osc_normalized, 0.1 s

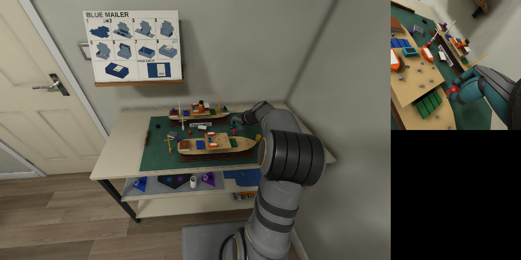R 539 -84 133, 1 1 -100, 95 31 1, 5, tips 12 28 105, 19 46 106, 3 45 105. Base. Head -5 44. Camera 22 152 645, 72 -6 -69, -8 -100 0

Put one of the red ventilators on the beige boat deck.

[0.013, 0.098, -0.002, 0.002, -0.005, -0.040, 1.00, 0.000, 0.000, 0.000, 0.000, 0.000, 0.000, 0.000, 0.000, 0.000, 0.000, 0.000, 0.000, 0.000, 0.000]
